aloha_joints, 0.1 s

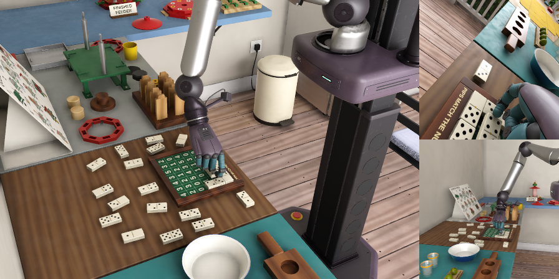R joints 44 75 31 100 4 28 -124, 426 -4 29, 0 0 -100, -1 100 0, 28, tips 16 18 107, 16 78 108, 6 45 63, -10 42 56, -22 42 51. Torso joints 812. Base. Camera 910 896 869, -38 -72 -58, -89 45 3
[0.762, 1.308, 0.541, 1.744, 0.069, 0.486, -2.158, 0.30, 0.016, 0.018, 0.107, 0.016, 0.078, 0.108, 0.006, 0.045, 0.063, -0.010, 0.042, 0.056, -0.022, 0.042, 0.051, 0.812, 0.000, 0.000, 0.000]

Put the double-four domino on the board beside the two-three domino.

[0.762, 1.328, 0.538, 1.736, 0.064, 0.477, -2.166, 0.14, 0.016, 0.024, 0.105, 0.017, 0.070, 0.106, 0.006, 0.045, 0.063, -0.011, 0.042, 0.056, -0.021, 0.041, 0.051, 0.812, 0.000, 0.000, 0.000]
